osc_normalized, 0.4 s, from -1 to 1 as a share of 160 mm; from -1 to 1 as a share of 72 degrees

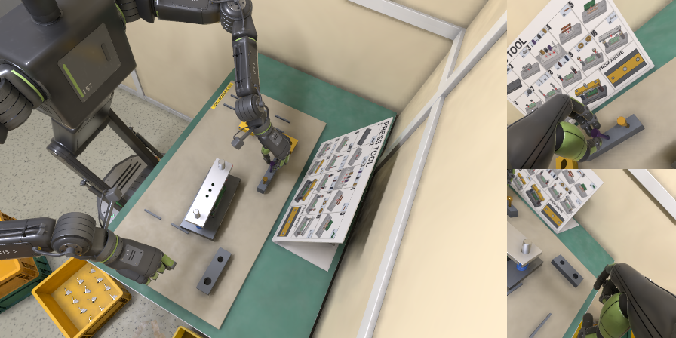R 480 -332 182, 0 0 -100, 98 21 0, 26, tips 16 19 107, 17 75 108, 6 44 74, -10 40 66, -21 39 59. L 604 107 95, 0 1 -100, -100 1 0, 8, tips 15 -34 124, 24 -58 125, 6 -55 125, -10 -42 57, -22 -41 52. Base. Camera 719 -380 972, -16 44 -88, 89 46 7

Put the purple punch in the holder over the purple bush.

[0.000, 0.000, 0.000, 0.000, 0.000, 0.000, 0.46, 0.000, 0.000, 0.000, 0.000, 0.000, 0.000, 0.000, 0.000, 0.000, 0.000, 0.000, 0.000, 0.000, 0.000, 0.000, 0.001, 0.000, 0.121, 0.000, 0.000, 0.000, 1.00, 0.000, 0.000, 0.000, 0.000, 0.000, 0.000, 0.000, 0.000, 0.000, -0.006, -0.006, -0.004, 0.000, 0.000, 0.000, 0.000, 0.000, 0.000]
